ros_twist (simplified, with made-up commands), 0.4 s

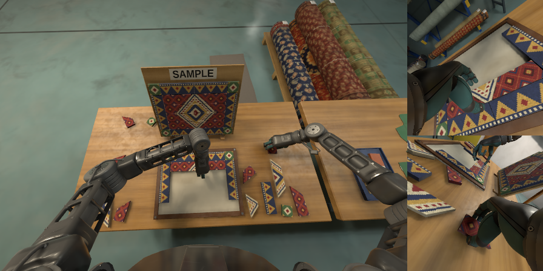R 433 -394 818, 0 0 -100, 3 100 0, 45, tips 15 17 124, 24 77 125, 7 77 125, -10 40 63. L 327 18 855, 19 1 -98, 97 13 19, 55, tips 15 -11 124, 24 -81 125, 7 -82 126, -10 -41 61. Base. Head 0 69. Camera 216 0 1567, 36 0 -93, 0 -100 0

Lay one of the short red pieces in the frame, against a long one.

right_twist: {linear: {x: -0.025, y: 0.052, z: 0.082}, angular: {x: -0.04, y: 0.00, z: 0.28}}
right_gripper: {position: 0.030}
right_thumb: {thumb_x: 0.000, thumb_y: 0.000, thumb_z: 0.000}
right_index: {index_x: -0.001, index_y: -0.004, index_z: -0.001}
right_middle: {middle_x: -0.002, middle_y: -0.002, middle_z: 0.001}
right_ring: {ring_x: 0.000, ring_y: 0.001, ring_z: -0.008}
left_twist: {linear: {x: 0.076, y: 0.219, z: 0.012}, angular: {x: -0.03, y: 0.09, z: 1.28}}
left_gripper: {position: 0.056}
left_thumb: {thumb_x: 0.000, thumb_y: 0.000, thumb_z: 0.000}
left_index: {index_x: 0.000, index_y: 0.000, index_z: 0.000}
left_middle: {middle_x: 0.000, middle_y: 0.000, middle_z: 0.000}
left_ring: {ring_x: 0.000, ring_y: 0.000, ring_z: 0.006}
cmd_vel: {linear: {x: 0.000, y: 0.000}, angular: {z: 0.000}}
head: {pan: 0.00, tilt: 0.00}
